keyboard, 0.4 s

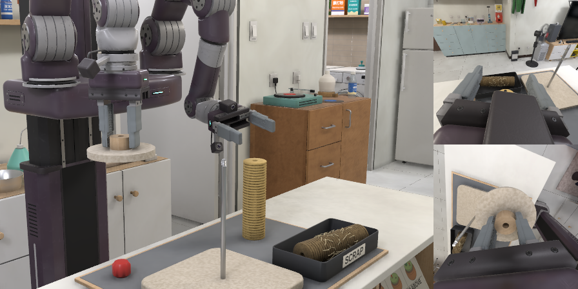R -168 197 979, 1 100 -1, -98 1 21, 39. L 88 239 1297, 60 16 -78, -80 18 -58, 90. Base. Camera 508, 0 20 98, 100 0 0

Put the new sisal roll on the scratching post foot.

R> s1 x11 L> a6 f34 w7 k11 q1 j3
